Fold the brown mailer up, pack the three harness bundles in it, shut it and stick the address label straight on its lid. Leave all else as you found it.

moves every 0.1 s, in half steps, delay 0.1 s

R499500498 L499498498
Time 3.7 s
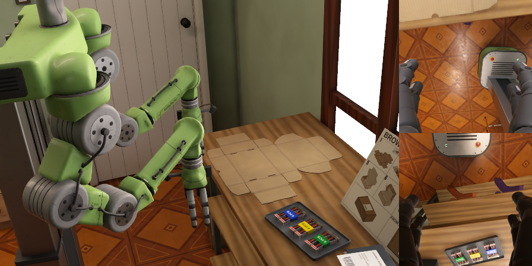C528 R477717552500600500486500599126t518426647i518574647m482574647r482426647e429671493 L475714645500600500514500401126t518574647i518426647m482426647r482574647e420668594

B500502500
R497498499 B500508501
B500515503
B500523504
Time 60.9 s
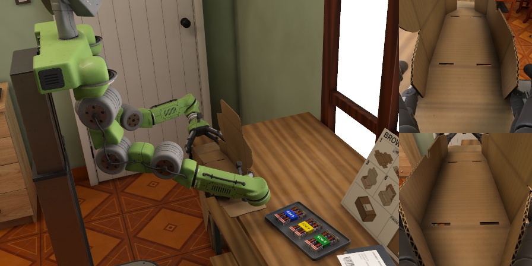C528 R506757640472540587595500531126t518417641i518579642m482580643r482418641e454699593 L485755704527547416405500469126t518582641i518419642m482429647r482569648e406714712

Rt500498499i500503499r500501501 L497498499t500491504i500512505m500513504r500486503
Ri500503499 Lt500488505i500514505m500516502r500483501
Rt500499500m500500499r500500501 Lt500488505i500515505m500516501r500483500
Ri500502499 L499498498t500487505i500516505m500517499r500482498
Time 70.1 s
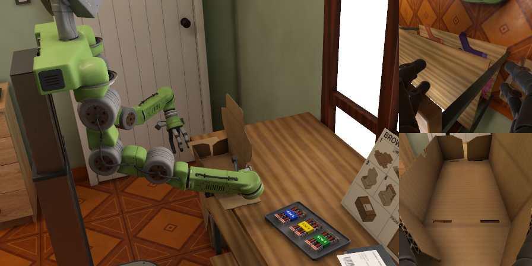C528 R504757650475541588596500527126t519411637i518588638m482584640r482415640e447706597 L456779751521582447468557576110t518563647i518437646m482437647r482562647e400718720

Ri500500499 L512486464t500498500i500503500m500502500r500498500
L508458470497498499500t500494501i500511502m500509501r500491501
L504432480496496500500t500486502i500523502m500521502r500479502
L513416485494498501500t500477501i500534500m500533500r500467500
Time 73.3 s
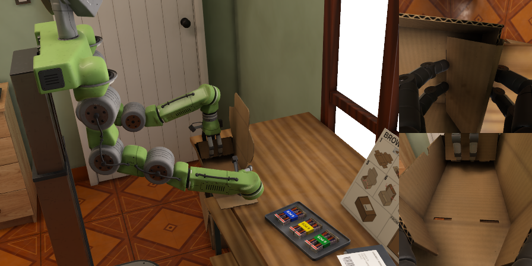C528 R504757650475541588596500527126t518411637i518590636m482585640r482415640e447706597 L491755699500600500474500597047t519533646i518470646m482468646r482530646e415707695

Rt500499500i500501500m500501500r500499500 L496500506t500493499i500507499m500509498r500491498
Rt500498499i500502499m500502499r500498499 L495498509t500493499i500508499m500511498r500490498
Rt500497498i500503498m500503498r500497498 L495496509t500493498i500509498m500512497r500490497
Rt500497497i500503498m500503497r500497497 L496494511t500493498i500509497m500512497r500490497
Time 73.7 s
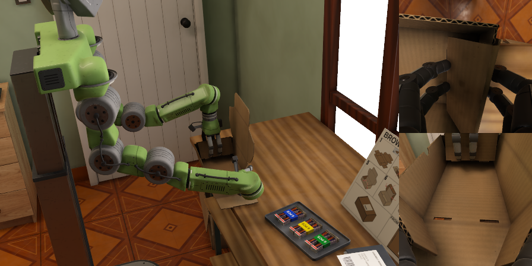C528 R504757650475541588596500527126t518409636i518591636m482586640r482414640e447706597 L491755701500600500474500597041t518530646i518473646m482470646r482527646e415707696

Rm500502498r500498498 L496492511t500492498i500510497m500513497r500489497
L495492509t500492498i500510497m500513497r500488497
L496494506t500491498i500510498m500514497r500487497
Ri500500499 L497496503t500490497i500511497m500515496r500486496
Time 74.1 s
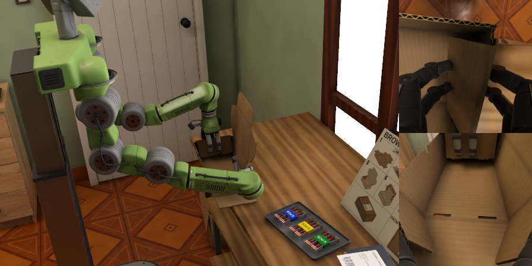C528 R504757650475541588596500527126t518407634i518594634m482588638r482412638e447706597 L490754703500600499474501597036t518528645i518475645m482473645r482525645e415706696

L497496503t500490497i500512497m500516496r500486496
Lt500490497i500513496m500517495r500485495
L498496501t500489497i500514496m500518495r500484495
Lt500488496i500515495m500519494r500483494
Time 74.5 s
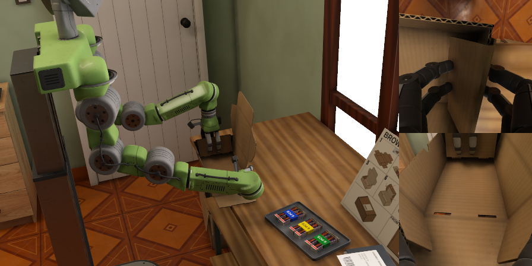C528 R504757650475541588596500527126t518406634i518592634m482588638r482412638e447706597 L490753703500600499474501597034t518527645i518477645m482474645r482524645e415706696

Ri500503499 Lt500487496i500516495m500520494r500482494
Li500517495m500521493r500481493
Ri500503499 Lt500486495i500517494m500521492r500480492
Lt500485495i500518494m500522492r500478492
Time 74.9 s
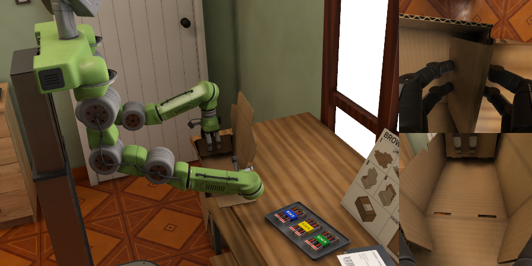C528 R504757650475541588596500527126t518406634i518595633m482588638r482412638e447706597 L490753703500600499474501597032t518526645i518478645m482475645r482523645e415706696

Rt500504503i500501499m500498502r500502502 L499500498t500488496i500514495m500517494r500483494
R497500503t500506505 L501502484t500496499i500505499m500506499r500494499
R498500505500502500500t500502501i500499501m500499501r500501501 L504504471t500501500i500499500m500499500r500501500
R498500505t500503501i500492505m500492503r500508503 L504504476t500502500i500498500m500498500r500501500
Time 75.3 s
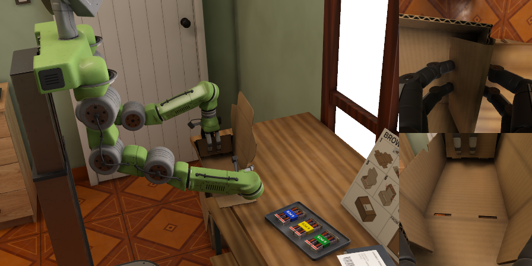C528 R504757651475541588596500527126t518410637i518596633m482587639r482413639e446706597 L490753701500600499474501597033t519527645i518478645m482475645r482524645e415706695

R498498505t500502500i500491506m500492503r500508503 L501506488i500498500m500497500r500500499
Rt500505503i500488506m500491504r500509504 L500506496t500500499i500497500m500497500r500499499
R495500504i500492504 L499504498t500500499i500497500m500497500r500499499
Rt500505503i500495502r500506503 L499502498i500497500m500497500
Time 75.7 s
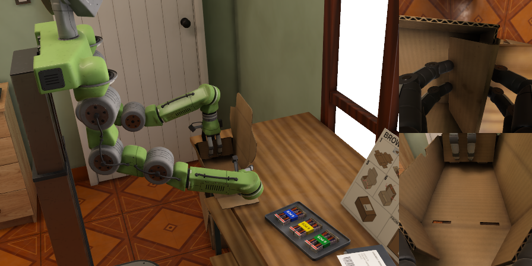C528 R504757651476540588597500526126t518411636i518590636m482582641r482419641e446706597 L491755699500600500474500597041t519532645i518475645m482472645r482530646e415706695

Rt500504503m500493504r500507504 L499502498t500497499i500499500m500499500r500496499
Rt500504503i500498502m500491504r500509504 L498502501t500500501i500498501m500499501r500499500
Rt500505503i500496503m500489505r500510504 Lt500495500i500508499m500509499r500491499
Ri500495503m500487505r500511504 L499500503t500486498i500520495m500521495r500479495
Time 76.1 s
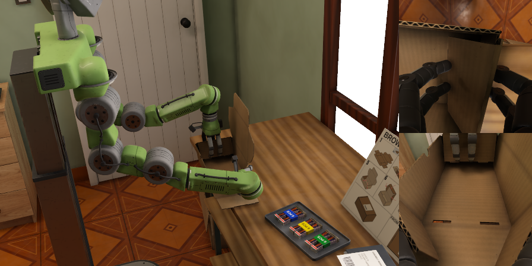C528 R504757651476540588597500526126t518413638i518588637m482582641r482420642e446706597 L491755699500600500474500597045t519533645i518472645m482470646r482531645e415707695

Rt500505503i500494504m500486506r500513505 L497500503t500477494i500532488m500533488r500467489
Rt500505502i500493503m500484506r500515505 L497500503t500476493r500466487
Rt500506503i500493504m500482507r500517506 L498496501t500475491i500519493m500520492r500465485
Rt500505502i500495503m500484506r500515506 L499494498t500478492i500510498m500511498r500469486
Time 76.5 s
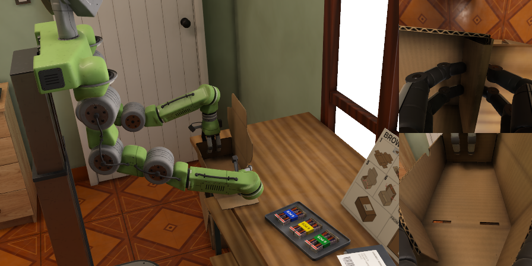C528 R505757650476541588596500526126t518415639i518585638m482581642r482421642e446706597 L490755701499600500474500597005t519520644i518499637m482497637r482517643e415707696

Rt500502501i500500501m500487505r500512505 L499492498i500508499m500509499
Rt500501500i500502499m500489504r500511504 L498492501i500509497m500510497
Rt501500500i500503498m500491504r500509504 L497494503t500481491i500510496m500511495r500472485
Rt500499500i500503498m500492503r500507503 L497494503m500512495r500472485
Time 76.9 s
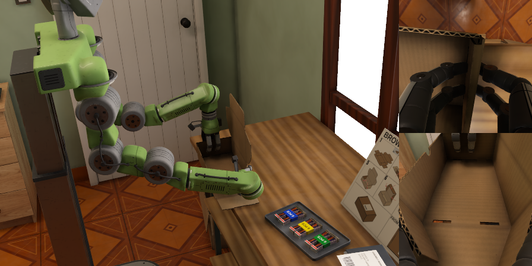C528 R504757651476541588596500526126t518415639i518586638m482580642r482420643e446706597 L490754702500600500474500597004t519517644i518497640m482495641r482514644e415706696

Rm500490504r500509504 L497494503
Rt500501501i500495503m500491504r500510504 L497494503
Ri500496502m500492503r500509503 L497496503
Rt500501500i500498501m500494502r500506502
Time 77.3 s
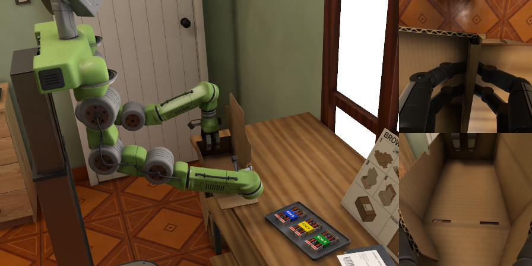C528 R504757651476541588596500526126t518413639i518587638m482580642r482420643e446706597 L490753703500600500474500597004t518516644i518496641m482493641r482513644e414706696

Rt500500499i500503498m500497501r500503501 L498496501
Rt500499499i500504498m500498501r500501501
Rt500501500i500498501m500493503r500507503
Rt500505503i500489506m500486506r500515506
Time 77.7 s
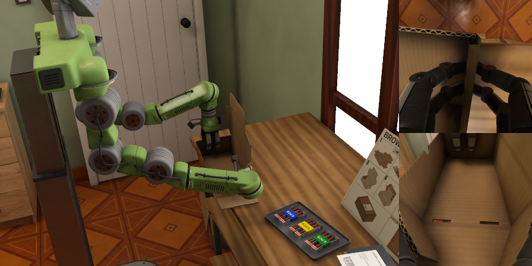C528 R504757651476541588596500526126t518413638i518588637m482581641r482419642e446706597 L490753703500600500474500597004t518515644i518495641m482493642r482513644e415706696

Rt500510505i500480509m500478508r500523507
Ri500484507 Lt500484492i500510496m500512495r500475486
Rt500505503i500492504m500483506r500518506 L499504498t500486493i500507498m500509497r500478488
Rt500501500i500501500m500490504r500512504 L499508498t500488494i500505499m500506498r500480489
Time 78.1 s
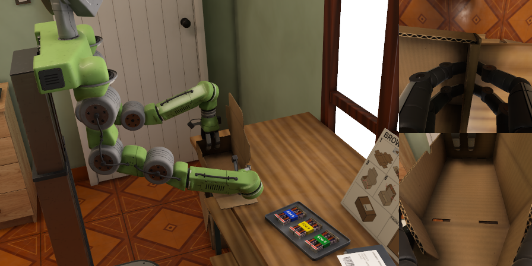C528 R504757651476541588596500526126t519417640i518580641m482578643r482421643e446706597 L490753703500600500474500597004t518515644i518495641m482493642r482513644e415706696

Rt500499499i500504498m500494502r500508503 L499508498t500489495i500503500m500505499r500481490
Rt500498499i500506497m500497501r500505502 L499510498t500490495i500503500m500505499r500482491
Rt500497499i500506497m500499501r500502501 L498512496t500491496m500505499r500484492
Rt500498500m500501500r500499500 L498510496r500485492
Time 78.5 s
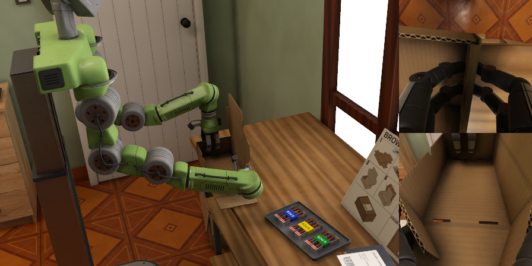C528 R504757651476541588596500526126t519415639i518585639m482580642r482420642e446706597 L490755704500600500474500597005t518514643i518494643m482491643r482512643e414707696

Rt500499499i500504497m500502499r500499499 L498510496t500492497r500486493
Rt500499499i500503498r500498499 L498514496t500493497r500487494
Rm500501499 L498518496
Rt500501500m500499500r500501500 L498520496
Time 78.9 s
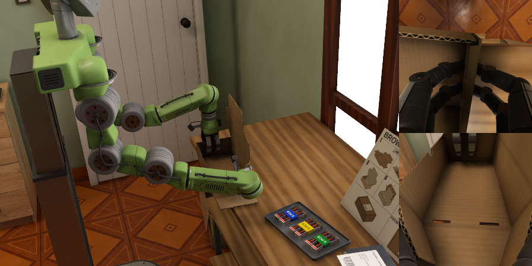C528 R504757651476541588596500526126t519413638i518590636m482582641r482418641e446706597 L490756704500600500474500597005t518513643i518493643m482490643r482511642e414708696

Rt500504502i500495503m500494503r500506503 L498520496t500494498i500505498r500489496
hold
Rt500503502i500495503m500493503r500506503
Ri500498501r500507503
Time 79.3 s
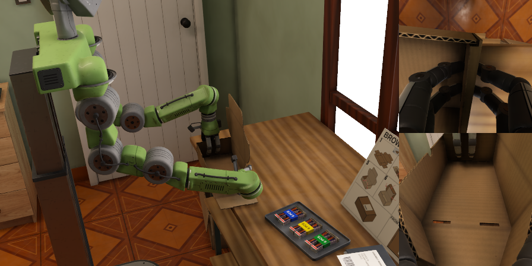C528 R504757651476541588596500526126t519416639i518586638m482580642r482419642e446706597 L490757704501600500474500597005t518513643i518493643m482490644r482510642e414708696

Rt500502501m500492503r500509503 Lt500495498m500507497r500490496
Rt500503502i500498501m500491504r500510504 L497514495
Rt500504502i500497501m500489504r500511504 L497516495
Rt500505502i500496502m500488505r500513505 L497518495
Rt500503501i500499500m500491504r500509504 L497518495
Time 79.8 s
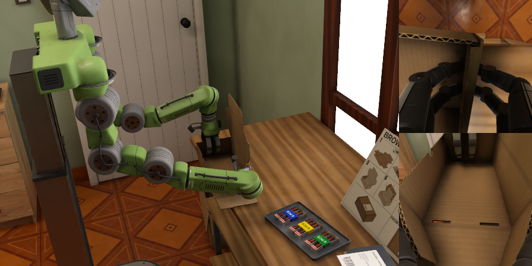C528 R504757651476541588596500527126t519417640i518584639m482580642r482420642e446706597 L490758704501600500474500597005t518514643i518493643m482490643r482511642e414708696

Rt500500501i500503498m500494503r500506503
Rt500499500i500504498m500495503
Rt500499500i500505498m500496502r500505502
Rt500498499i500501500m500498501r500503501
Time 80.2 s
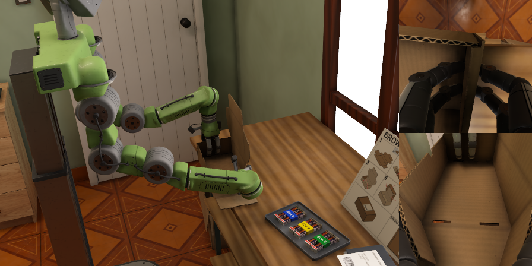C528 R504757651476541588596500526126t519416640i518587637m482581642r482420642e446706597 L490758704501600500474500597005t518514643i518493643m482491643r482511642e414709696

Rt500497498i500501499m500499500r500501500
Ri500501499m500500499r500500501 L497514495
Rt500499499i500502498m500501499r500499499 L497516495
Rt500501501i500501500m500499501r500502501 L497518495
Rt500505503i500495503m500493504r500507503
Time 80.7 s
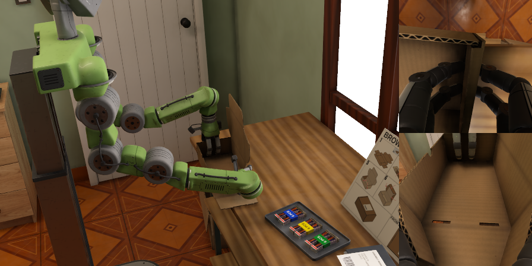C528 R504757651476541588596500526126t519413638i518589636m482582641r482418642e446706597 L490759704501600500474500597005t518514643i518493643m482491643r482511642e414709696

L497514497i500506497m500506498r500490497
Ri500493504m500491504r500508504
Rt500503502i500497502r500508504
Ri500499500m500493503r500507503
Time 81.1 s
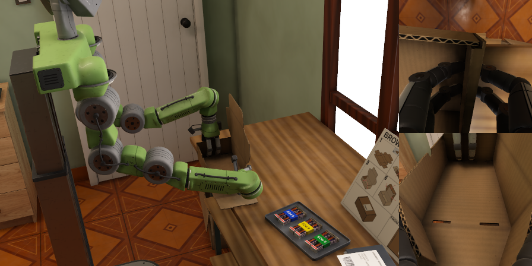C528 R504757651476541588596500526126t519416640i518584639m482580643r482419642e446706597 L490759704501600500474500597005t518514643i518493643m482491643r482511642e414709696

Rt500501501i500501499m500496502r500505502 Lt500491497i500509496m500510496r500486495
Rt500501500m500499501r500501501 Lt500486493i500517491m500518491r500479489
R500500500t500499499m500501500r500499500 Lt500485493i500518490m500519490r500478489
R499500498i500501499m500501499r500499499 Lr500478489
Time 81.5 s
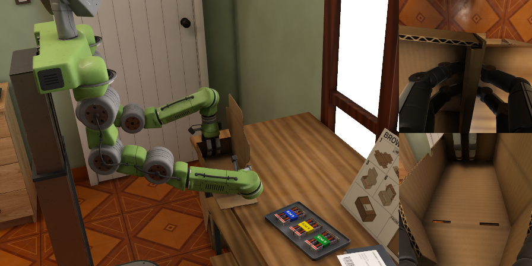C528 R504757651476541588596500527126t519415640i518585638m482582642r482418642e446706597 L490760704500600500474500597004t518513642i518494642m482491643r482510642e414709696

R499500498t500498498i500502498m500501498r500498498 L496512495
Rt500497498i500503498m500502498r500497498 L496514495
Rt500495496i500505498m500504497r500496497 L496516495
Rm500504497 L496518495
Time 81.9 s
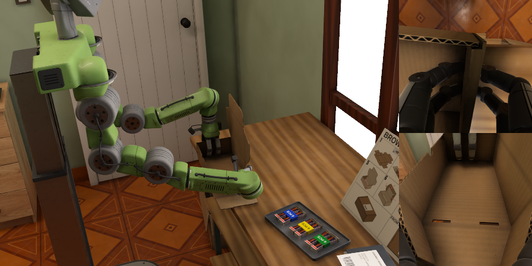C528 R504757651476541588596500526126t519412637i518588636m482583640r482416640e446706597 L490760704501600500474500597003t518513642i518494642m482491642r482510642e414709696

Rt500498499i500501500m500504498 L496520495
Rm500501499 Lt500487495i500520489m500521489
Ri500498501
Rt500501500m500499501
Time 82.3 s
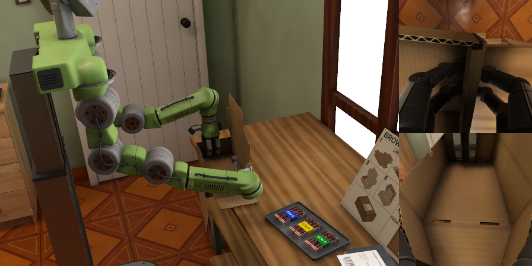C528 R504757651476541588596500526126t519410636i518590636m482586638r482414639e447706597 L490760704501600500474500597003t518513642i518494642m482491642r482511642e414709696

L497520497
hold
hold
hold
